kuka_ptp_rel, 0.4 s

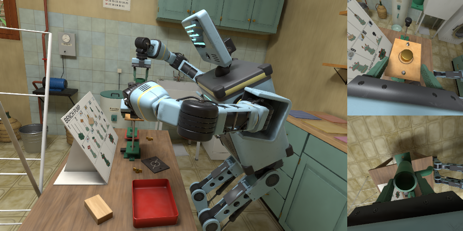R joints 153 56 -99 93 -71 106 -52, 501 -354 321, 0 0 -100, -100 0 0, 58. L joints 128 38 -95 101 124 -47 -40, 521 17 214, 0 -75 -66, -100 1 0, 85. Torso joints 356. Base. Camera 512 928 537, -18 -93 -32, -98 15 11

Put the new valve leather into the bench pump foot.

R: PTP_REL {A1 -0.08, A2 -0.10, A3 -0.03, A4 -0.18, A5 -0.03, A6 -0.03, A7 -0.10}
R: GRIP(47.8)
L: PTP_REL {A1 -1.19, A2 0.01, A3 -0.20, A4 0.01, A5 -0.76, A6 0.65, A7 -0.44}
L: GRIP(75.2)
